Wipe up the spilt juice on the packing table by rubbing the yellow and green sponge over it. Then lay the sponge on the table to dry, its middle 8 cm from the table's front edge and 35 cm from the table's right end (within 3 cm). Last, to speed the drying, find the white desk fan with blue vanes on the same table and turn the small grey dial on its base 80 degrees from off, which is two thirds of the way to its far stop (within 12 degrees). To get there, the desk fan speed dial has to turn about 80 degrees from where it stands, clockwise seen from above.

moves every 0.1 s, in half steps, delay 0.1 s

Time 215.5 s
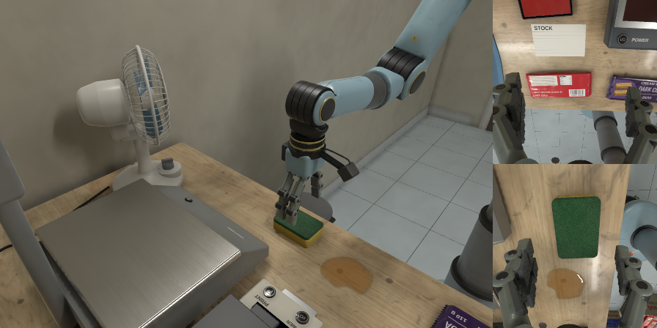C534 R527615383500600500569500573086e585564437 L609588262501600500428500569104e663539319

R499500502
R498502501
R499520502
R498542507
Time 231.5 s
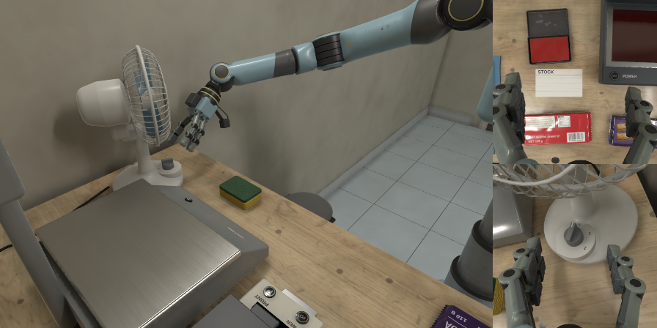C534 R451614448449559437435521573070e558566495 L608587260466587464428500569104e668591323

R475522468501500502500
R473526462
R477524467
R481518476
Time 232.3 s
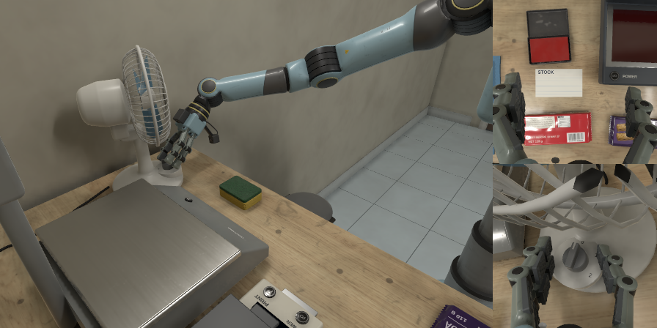C534 R443621439449559437434521573052e551571476 L608587260466587464428500569104e668591323

hold
hold
hold
R501496502
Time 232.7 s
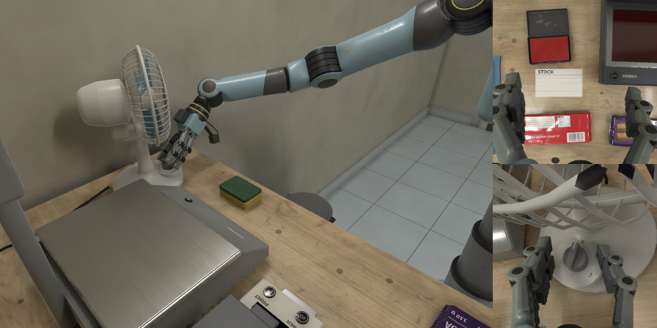C534 R443621439449559437434521573052e551571476 L608587260466587464428500569104e668591323

hold
hold
hold
R502500499500500500471
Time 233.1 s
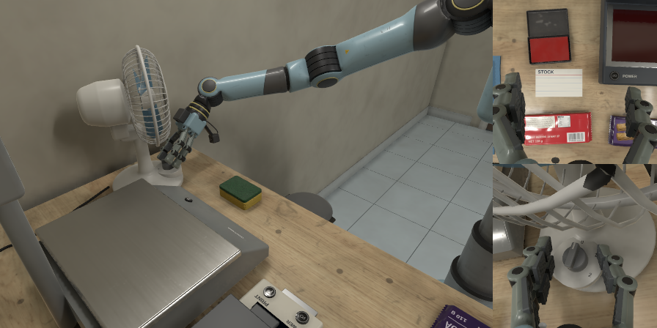C534 R443620439449559437434521573052e551571476 L608587260466587464428500569104e668591323

hold
hold
R500498500
hold
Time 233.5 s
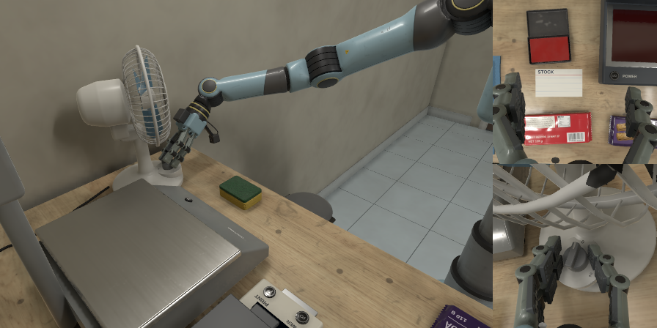C534 R443621439449559437434521573031e551571476 L608587260466587464428500569104e668591323

hold
R501498502500502500500
R499498502500510500500
R499498502500520500500
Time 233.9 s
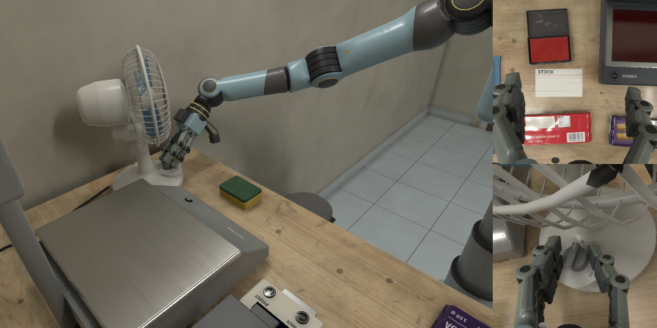C534 R444621439447559439437521575031e552572478 L608587260466587464428500569104e668591323

R501500502500530500500
R501500502500534500500
R501500502501536502500
R501500502501536502500
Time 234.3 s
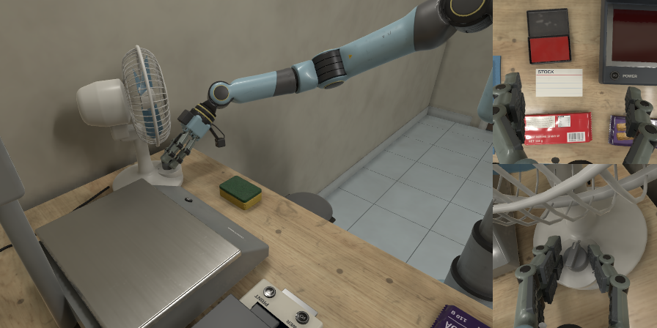C534 R444621439434559454457520588031e558576485 L608587260466587465428500569104e668591323

R500500500498536501500
R502500499498536501500
R502500499498536501500
R502500499498536501500
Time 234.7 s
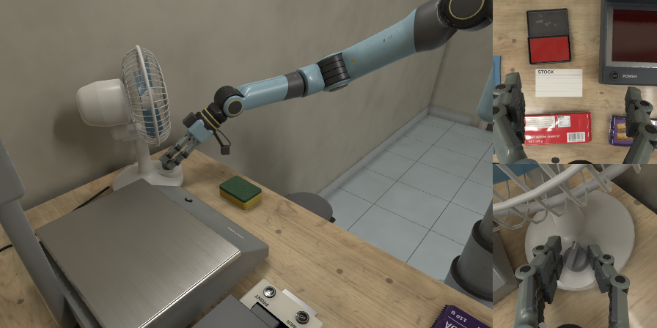C534 R444621439423559474483520596031e561579486 L607587260466587464428500569104e668591323

R500500500498536499500
R500500500498536499500
R500500500498536501500
R500500500498536501500
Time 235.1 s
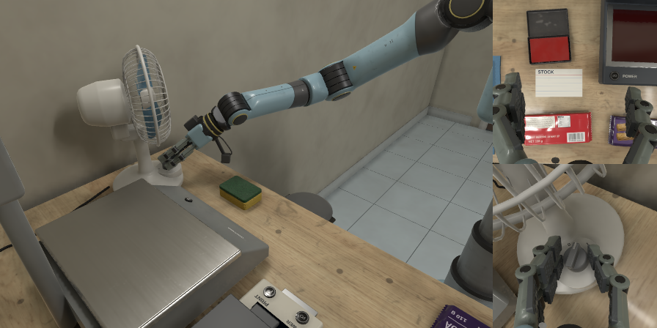C534 R444620439419558496510520598031e561584479 L608587260466587464428500569104e668591323

R500500500498536501500
R500500500498538499500
R500500500498538499500
R500500500498536501500
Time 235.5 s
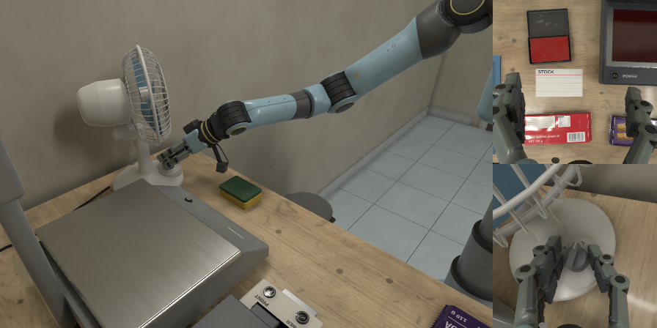C534 R444620439421559519536520591031e560588466 L608587260466587464428500569104e668591323

R500500500498536501500
R500500500498534501500
R500500500498526501500
R500500500498518501500
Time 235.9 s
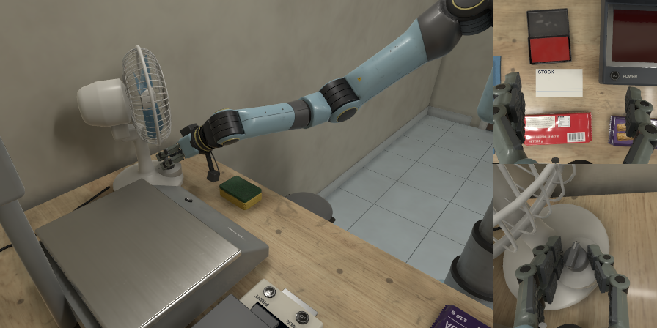C534 R444620439428558537557520580031e557587453 L608587260466587464428500569104e668591323

hold
hold
hold
R500500500500500500534
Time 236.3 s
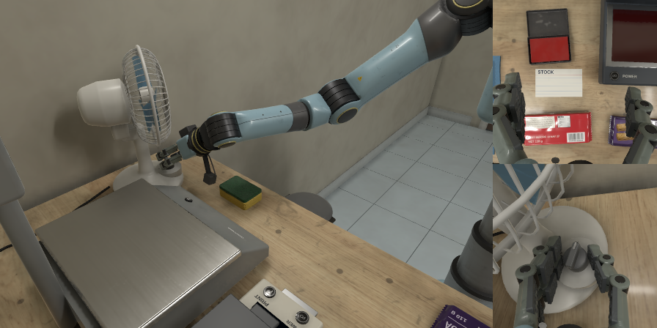C534 R444620439429558540560520577031e557586451 L608587260466587464428500569104e668591323

hold
hold
R500498500498500501500
hold
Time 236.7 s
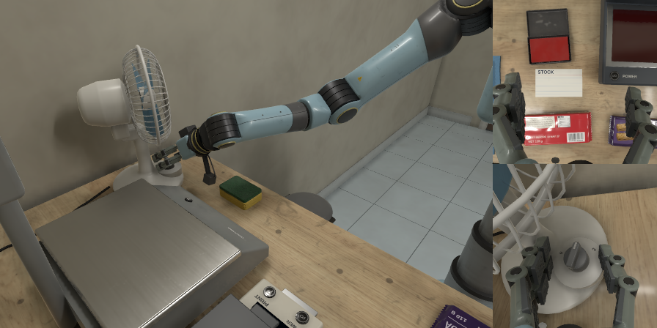C534 R444620439429558540560520577065e557586451 L608587260466587464428500569104e668591323

hold
R511490495
R531476485
R554464483
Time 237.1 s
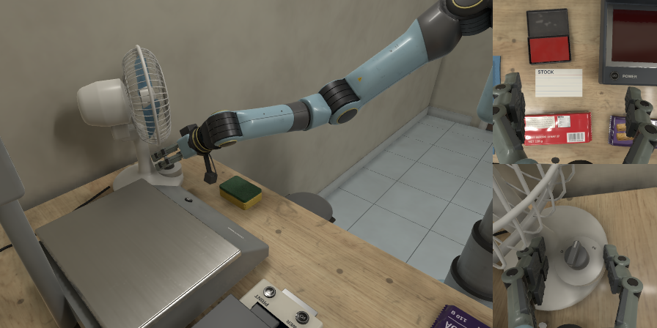C534 R447618438429558539560521577065e558588453 L608587260466587464428500569104e668591323

R571456487
R580456497
R579462510
R568470515
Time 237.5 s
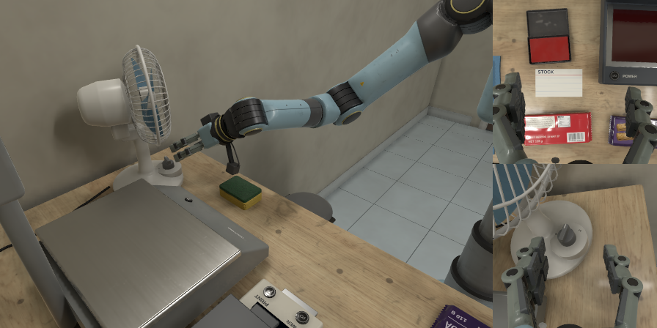C534 R463609436429558539560521578065e564592464 L608587260466587465428500569104e668591323

R555476512
R536484509
R516492506
hold
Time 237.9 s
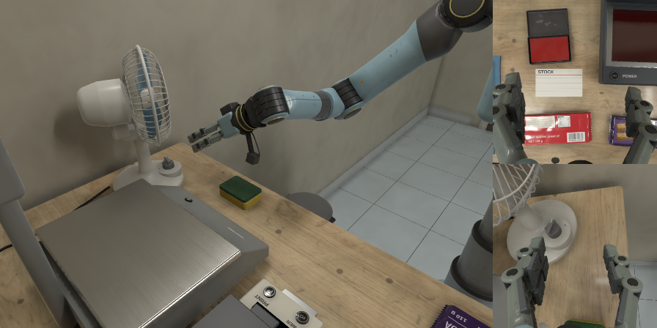C534 R471606438429558539560521577065e566592471 L608587260466587464428500569104e668591323

hold
hold
hold
hold
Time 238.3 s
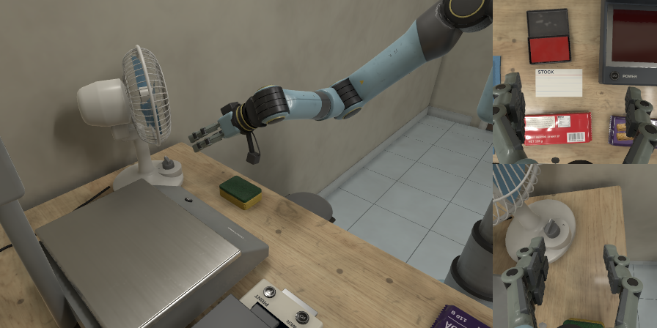C534 R471606438429559539560521577065e566593471 L608587260466587464428500569104e668591323

hold
hold
hold
hold
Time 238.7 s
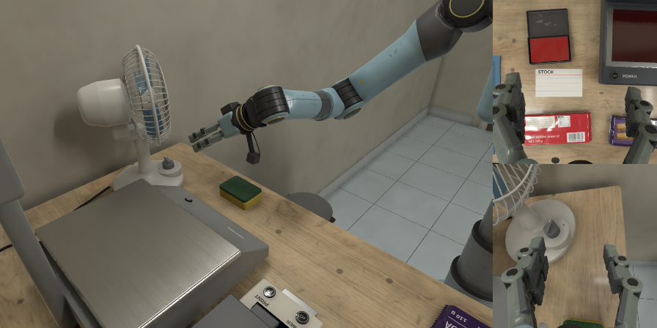C534 R471606438429559540560521577065e566593471 L608587260466587464428500569104e668591323

hold
hold
hold
hold
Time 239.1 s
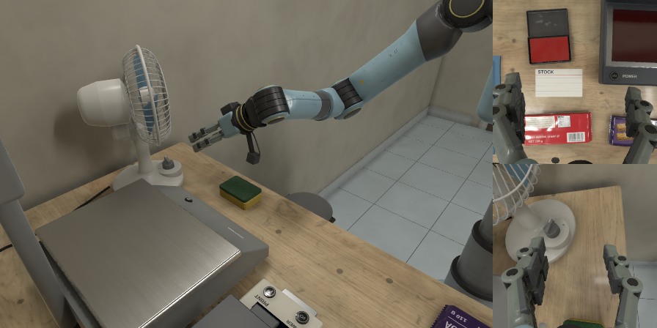C534 R471606438429559539560521577065e566593471 L608587260466587464428500569104e668591323

hold
hold
hold
hold
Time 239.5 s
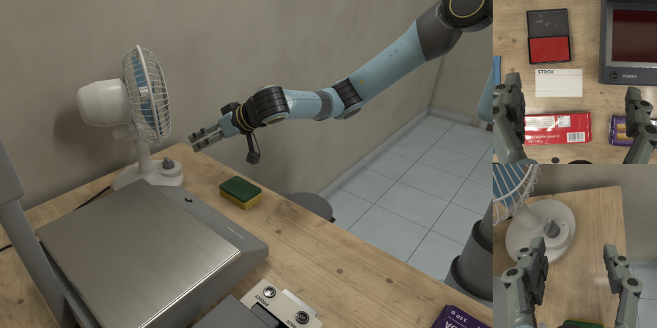C534 R471606438429559539560521577065e566593471 L608587260466587464428500569104e668591323

done
